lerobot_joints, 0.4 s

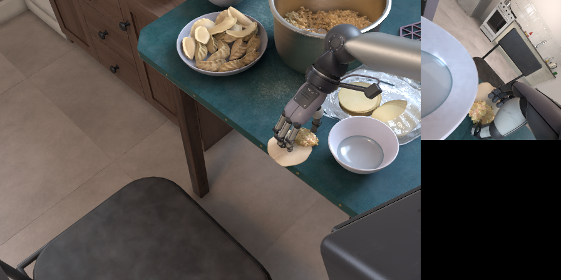R joints 121 71 47 85 -41 -71 -85, 461 -305 732, 0 0 -100, 12 99 0, 56, tips 12 6 104, 17 74 105, 3 75 105, -10 72 102. Torso joints 550. Camera 99 190 1519, 49 -37 -79, -68 -73 -8
{"j1.pos": 121.2, "j2.pos": 71.2, "j3.pos": 47.2, "j4.pos": 84.7, "j5.pos": -41.5, "j6.pos": -71.2, "j7.pos": -84.7, "grip.pos": 69, "thumb_x.pos": 12.5, "thumb_y.pos": 5.9, "thumb_z.pos": 104.4, "index_x.pos": 17.4, "index_y.pos": 73.8, "index_z.pos": 105.1, "middle_x.pos": 3.4, "middle_y.pos": 74.6, "middle_z.pos": 104.6, "ring_x.pos": -10.4, "ring_y.pos": 72.5, "ring_z.pos": 102.4, "t1.pos": 550.5}

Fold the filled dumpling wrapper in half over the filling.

{"j1.pos": 121.0, "j2.pos": 70.7, "j3.pos": 47.0, "j4.pos": 85.1, "j5.pos": -41.6, "j6.pos": -70.5, "j7.pos": -84.1, "grip.pos": 52, "thumb_x.pos": 12.5, "thumb_y.pos": 12.9, "thumb_z.pos": 104.1, "index_x.pos": 17.4, "index_y.pos": 66.7, "index_z.pos": 105.1, "middle_x.pos": 3.4, "middle_y.pos": 67.9, "middle_z.pos": 105.0, "ring_x.pos": -10.4, "ring_y.pos": 66.2, "ring_z.pos": 102.4, "t1.pos": 550.3}
